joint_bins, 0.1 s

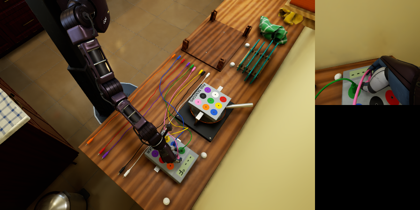R joints 26 33 31 56 23 -47 37, 538 -573 98, 56 22 -80, 35 -94 -1, 12, tips 13 22 105, 13 57 105, 5 36 62, -8 34 54, -18 33 49. Torso joints 800. Base. Camera 476 -764 942, -7 46 -89, 99 12 -2

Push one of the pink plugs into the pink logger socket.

132 127 123 129 116 121 134 38 128 128 128 128 128 128 128 128 128 128 128 128 128 128 128 128 128 128 128
